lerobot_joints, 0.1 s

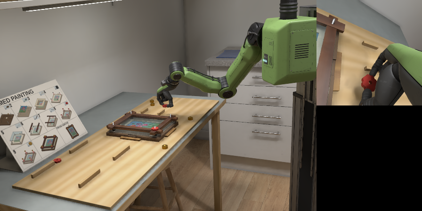R joints 13 34 110 -110 60, 462 -415 78, -7 -2 -100, 41 -91 -1, 17, tips 17 22 107, 18 65 108, 6 44 65, -10 42 57. Torso joints 678. Base. Camera 817 1322 648, -17 -94 -30, -98 20 -7
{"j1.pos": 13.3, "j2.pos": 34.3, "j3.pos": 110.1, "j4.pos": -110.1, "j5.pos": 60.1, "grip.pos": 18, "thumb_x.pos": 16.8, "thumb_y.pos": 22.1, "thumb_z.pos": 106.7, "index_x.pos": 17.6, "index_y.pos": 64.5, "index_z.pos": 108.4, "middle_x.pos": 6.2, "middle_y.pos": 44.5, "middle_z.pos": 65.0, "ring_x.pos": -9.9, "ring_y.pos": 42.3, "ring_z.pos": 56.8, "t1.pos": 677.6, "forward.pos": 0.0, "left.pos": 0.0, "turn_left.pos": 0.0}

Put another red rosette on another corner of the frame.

{"j1.pos": 12.0, "j2.pos": 31.1, "j3.pos": 116.0, "j4.pos": -109.3, "j5.pos": 54.7, "grip.pos": 2, "thumb_x.pos": 16.1, "thumb_y.pos": 23.5, "thumb_z.pos": 105.8, "index_x.pos": 18.0, "index_y.pos": 60.1, "index_z.pos": 106.6, "middle_x.pos": 6.2, "middle_y.pos": 44.5, "middle_z.pos": 64.9, "ring_x.pos": -9.9, "ring_y.pos": 42.3, "ring_z.pos": 56.8, "t1.pos": 677.6, "forward.pos": 0.0, "left.pos": 0.0, "turn_left.pos": 0.0}
